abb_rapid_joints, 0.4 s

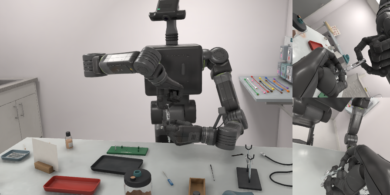R joints 96 21 -88 70 135 -93 -88, 439 -37 222, -4 7 -100, -77 63 7, 1, tips 19 34 106, 20 55 109, 7 45 63, -10 43 56, -22 42 51. L joints 33 10 -27 74 118 -72 15, 433 -49 172, -67 -72 18, -73 68 0, 0, tips 18 -35 106, 19 -55 108, 7 -45 63, -10 -43 56, -22 -42 51. Torso joints 367. Base. Camera 1378 -68 502, -97 -5 -24, -4 100 -4
T_ROB_R: MoveAbsJ [95.9,20.8,-88.1,70.1,134.9,-93.4,-88.2], vmax, fine, tool0;
T_ROB_R: g_MoveTo 1.2;
T_ROB_R: Set_thumb [18.7,33.8,106.4];
T_ROB_R: Set_index [20.3,54.9,108.8];
T_ROB_R: Set_middle [6.7,45.2,62.8];
T_ROB_R: Set_ring [-9.8,43.1,55.9];
T_ROB_R: Set_little [-22.1,41.6,51.0];
T_ROB_L: MoveAbsJ [33.3,9.9,-26.8,74.4,117.6,-71.5,14.7], vmax, fine, tool0;
T_ROB_L: g_MoveTo 0.0;
T_ROB_L: Set_thumb [17.7,-35.1,106.0];
T_ROB_L: Set_index [18.9,-54.6,107.9];
T_ROB_L: Set_middle [6.6,-45.3,62.9];
T_ROB_L: Set_ring [-10.0,-42.7,55.9];
T_ROB_L: Set_little [-22.0,-41.6,50.5];
Set_torso [367.5];
Set_base [0.0,0.0,0.0];

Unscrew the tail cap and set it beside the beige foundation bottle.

T_ROB_R: MoveAbsJ [97.5,8.6,-91.4,57.4,131.8,-113.8,-117.1], vmax, fine, tool0;
T_ROB_R: g_MoveTo 0.0;
T_ROB_R: Set_thumb [18.8,38.6,103.4];
T_ROB_R: Set_index [20.2,46.9,103.4];
T_ROB_R: Set_middle [6.7,45.2,62.7];
T_ROB_R: Set_ring [-9.9,43.3,55.6];
T_ROB_R: Set_little [-21.0,41.6,51.2];
T_ROB_L: MoveAbsJ [33.2,9.9,-26.8,74.0,117.6,-71.7,14.3], vmax, fine, tool0;
T_ROB_L: Set_thumb [19.9,-54.9,94.1];
T_ROB_L: Set_index [24.0,-33.7,88.7];
T_ROB_L: Set_middle [6.6,-45.4,63.0];
T_ROB_L: Set_ring [-10.5,-42.2,56.5];
T_ROB_L: Set_little [-21.5,-41.6,50.9];
Set_torso [370.3];
